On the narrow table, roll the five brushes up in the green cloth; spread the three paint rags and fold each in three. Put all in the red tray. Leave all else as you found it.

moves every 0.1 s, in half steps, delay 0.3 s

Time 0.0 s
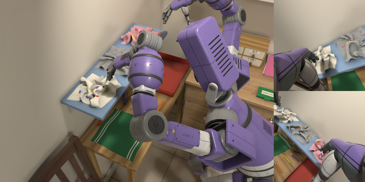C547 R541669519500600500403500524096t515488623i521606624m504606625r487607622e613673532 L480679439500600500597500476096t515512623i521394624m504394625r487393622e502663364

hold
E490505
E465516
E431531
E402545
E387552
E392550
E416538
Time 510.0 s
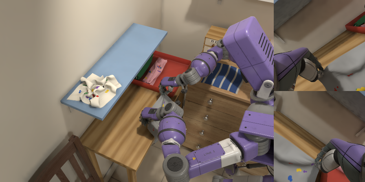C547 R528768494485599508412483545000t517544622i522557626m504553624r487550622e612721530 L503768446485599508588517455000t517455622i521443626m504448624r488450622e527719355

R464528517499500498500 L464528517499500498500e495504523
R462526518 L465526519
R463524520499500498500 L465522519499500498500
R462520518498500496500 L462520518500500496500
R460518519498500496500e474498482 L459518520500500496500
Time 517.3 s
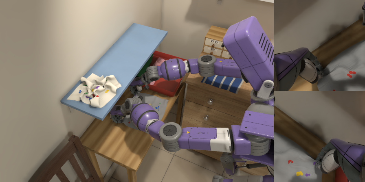C547 R487788514500600500410500544000t517545621i521559625m504557624r487555622e582725502 L463788466500600500590500456000t517457622i521443625m504444624r488446622e526724393

R498502501m500496499
R493496504502498504500 L495498503502498504500t501486494
R488492507504498507500i499487495m500495498 L489492506504498507500
R488486507504498507500t501513494i499486495r500499500 L489486508503498510500
R491482505503498510500m501495498 L492482507503498510500
R498476501505500513500 L500476500506498511500
R507470496508500514500t501514494 L507470496508500514500
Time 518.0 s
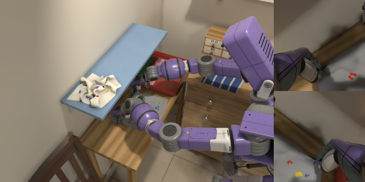C547 R485787515497600502410496543000t517546621i521559625m504556624r487554622e582725502 L462787466497600502590504457000t516457622i520443625m504445624r488447622e526724393

R514466492507500517500 L514468492507500517500
R519466492507500517500 L518466490507500517500
R522466490506500515500 L522464490508500514500
R526462488505500513500e533488539 L526462488508500514500
R527462487507500512500e533488535 L527464487507500512500
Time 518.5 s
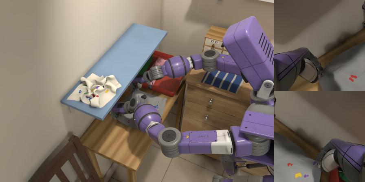C547 R486779514483598508411482542000t517546622i522559626m504556624r487553622e588723510 L463779466483598507589518458000t516457622i520443625m504445624r488447622e525722386

R529462486508500514500e533490532 L529462486507500512500
R531464485505500513500e530498527 L531464485505500513500
R531468485504500511500e531500524 L531468485505500513500t501486494
R533474485505500509500e528498521 L531474485505500509500
R533480485504500507500 L533480485503500505500
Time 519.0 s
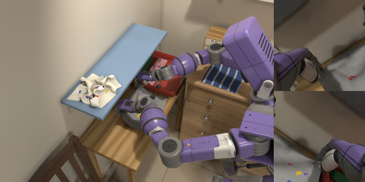C547 R492769511470594514415467540000t517546622i522559626m504556624r487553622e597721521 L470769463470594514586533460000t516456622i520443625m504445623r488447622e524721374

R535482485503500505500 L534482484503500505500
R535482485502500504500 L534482484503500505500e503492476
R534484484502500504500 L534484484500500504500
R534484484502500504500 L534486484500500504500
R536486483503500505500 L537488484502500504500
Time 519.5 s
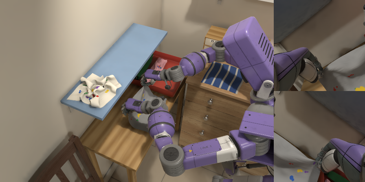C547 R502762507463591517418459539000t517546622i522559626m504556624r487553622e605721526 L479762459463591518583541462000t516456622i520442625m504445623r488447622e525721366

R534488484503500505500 L534488484502500504500
R522494490e511494508 L522494490502500504500
hold
hold
hold
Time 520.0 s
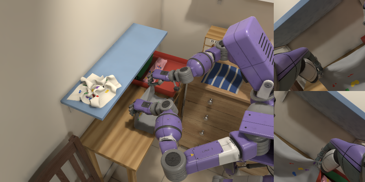C547 R511758502459589520420454538000t517546622i522559626m504556624r487553622e611722530 L488758454459589519581545462000t516456622i520442625m504445623r488447622e526720360

hold
L500498500
hold
L500500500
hold
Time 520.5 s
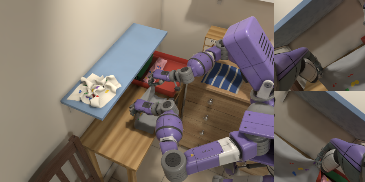C547 R511758502459589520420454538000t517546622i522559626m504556624r487553622e611721530 L488758454459589520581546462000t516456622i520442625m504445623r488447622e526720360

hold
R512498498500496500500 L519498497500498500500
R528496496500494500500 L537496493500496500500e499496503
R535494497500494500500 L544494492500494500500
R536496494500496500500 L543496490500494500500
R534502491 L539502488
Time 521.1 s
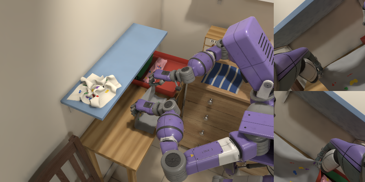C547 R513758502459589519419455537000t517546622i522559626m504556624r487553622e612720530 L491758454459589519581546463000t516456622i520442625m504445623r488447622e526720359

R536508487500498500500 L538506486
R537510484 L537510484
R537510484 L537512484
R535514485499500498500e514502504 L535514485499500498500e501504497
R532518487 L530516488
